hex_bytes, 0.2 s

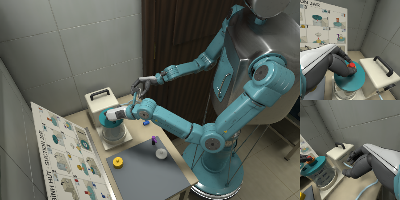R -66 767 815, -52 50 -69, -80 0 60, 30, tips 15 24 124, 21 70 125, 4 70 126. L -176 726 656, -38 63 68, 87 -1 50, 7, tips 15 -31 124, 15 -61 126, 7 -44 63. Base. Camera 1687, 1 70 71, 100 -1 0

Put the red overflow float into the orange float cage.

800800800800800800AE4800800800800800800800800800809802800800800800FFF7FE8488177FD7B781C8017F3801800800800
